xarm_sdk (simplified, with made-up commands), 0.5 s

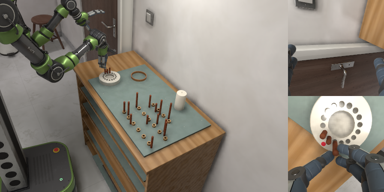R 549 117 963, 0 -5 -100, -57 -82 4, 3, tips 0 -11 146, 12 11 147, -12 6 146. L 576 328 1161, 91 19 -38, -37 -8 -93, 126, tips 0 75 145, 12 -74 147, -12 -74 147. Base. Camera 229 -1209 1825, 33 70 -63, 93 -37 6
right.set_servo_cartesian([549.3, 116.6, 963.0, 177.5, -1.5, -35.0])
right.set_gripper_position(18)
right.move_thumb(0.0, -11.5, 145.6)
right.move_index(11.5, 10.8, 146.8)
right.move_middle(-11.5, 5.9, 146.1)
left.set_servo_cartesian([575.9, 328.1, 1160.7, -112.1, -0.3, -77.8])
left.set_gripper_position(850)
left.move_thumb(0.0, 75.2, 145.4)
left.move_index(11.5, -74.1, 146.5)
left.move_middle(-11.5, -74.1, 146.5)
base.move(0.0, 0.0, 0.0)

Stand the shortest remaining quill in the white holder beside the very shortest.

right.set_servo_cartesian([548.5, 120.4, 962.4, 177.6, -1.5, -34.9])
right.set_gripper_position(0)
right.move_thumb(0.0, -9.6, 144.5)
right.move_index(11.5, 8.1, 145.8)
right.move_middle(-11.5, 5.8, 146.1)
left.set_servo_cartesian([575.7, 327.5, 1160.9, -112.1, -0.3, -77.8])
